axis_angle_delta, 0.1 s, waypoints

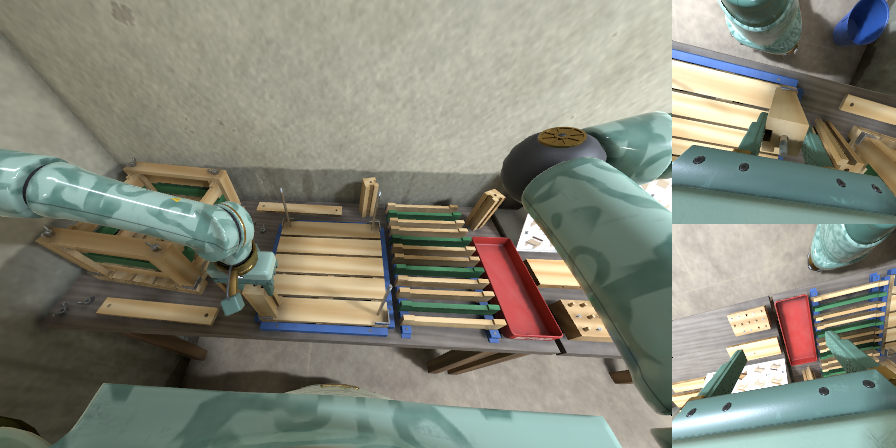R 314 -514 1147, 0 0 -100, 0 100 0, 110. L 315 186 965, 0 0 -100, -1 100 0, 44. Base. Camera 122 4 1435, 64 3 -77, 5 -100 0

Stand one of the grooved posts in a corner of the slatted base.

right position: 0.0 0.0 0.0; rotation: -0.06 -0.95 0.32 0.1
left position: -0.1 0.0 -0.1; rotation: -0.53 -0.85 0.02 0.1; gripper: 3.4
base: 0.0 0.0 0.0
